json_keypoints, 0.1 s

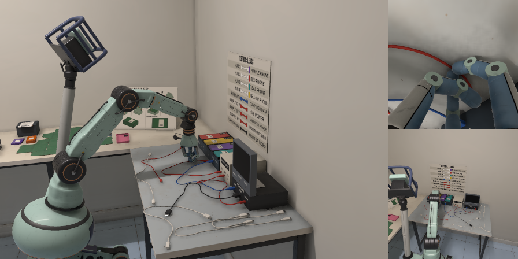R 541 170 4, 1 1 -100, 98 20 1, 13, tips 0 27 100, 7 3 137, -7 3 137. Base. Camera 170 -1496 710, 22 93 -30, 97 -24 -2
{"arm": {"points": [540.3, 168.9, 123.7, 524.9, 166.4, 3.6, 556.9, 173.0, 3.8], "thumb": [0.0, 27.5, 99.5], "index": [6.9, 3.2, 136.7], "middle": [-7.2, 3.3, 136.7]}, "base": [0.0, 0.0, 0.000]}

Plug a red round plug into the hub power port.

{"arm": {"points": [540.2, 168.9, 121.2, 523.2, 166.0, 1.2, 557.8, 173.1, 1.3], "thumb": [0.0, 27.3, 99.4], "index": [9.0, 3.4, 139.0], "middle": [-9.3, 3.5, 139.0]}, "base": [0.1, 0.2, 0.000]}
